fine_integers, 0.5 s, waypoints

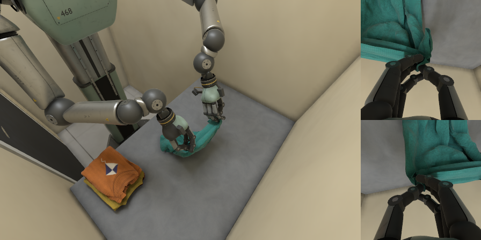R 613 -16 187, 50 12 -86, 0 99 14, 0, tips 0 -3 143, 23 -1 144, 0 13 150, -23 -6 144. L 619 175 192, 51 -10 -86, 1 99 -11, 0, tips 0 4 144, 23 -5 145, 0 -14 149, -23 4 144. Base. Camera 796 -245 785, -39 41 -82, 74 67 -2
61330,-1565,18669,494,26124,1861,0,0,-258,14338,2303,-80,14384,0,1307,15037,-2303,-578,14389,61943,17468,19167,-280,26063,-1426,3,0,364,14422,2303,-474,14470,0,-1409,14950,-2303,419,14369,0,0,0

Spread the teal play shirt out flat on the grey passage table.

63517,-1563,19708,540,25354,1714,0,0,724,13813,2303,-123,14362,0,-460,14337,-2303,-617,14299,64107,17458,20237,-351,25302,-1383,0,0,-643,13889,2303,-317,14411,0,166,14379,-2303,369,14364,2,-14,-2
